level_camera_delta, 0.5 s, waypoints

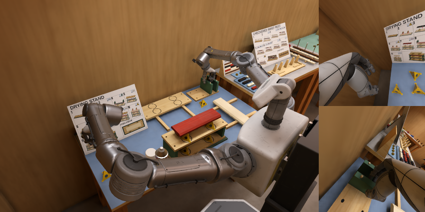R 356 988 1549, -9 99 -6, 84 10 53, 29, tips 15 28 134, 25 73 136, 7 74 135, -11 43 71. L -288 802 750, 0 100 0, 96 0 -30, 39, tips 14 -23 134, 26 -78 135, 7 -79 135, -10 -43 71. Base. Camera 1085, 0 62 78, 100 1 0

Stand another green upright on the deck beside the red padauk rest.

R500499500500500500484t502509500i500492500m500491500r500500500 L500500500500500500499t500500500m500500500r500500500 B500500500
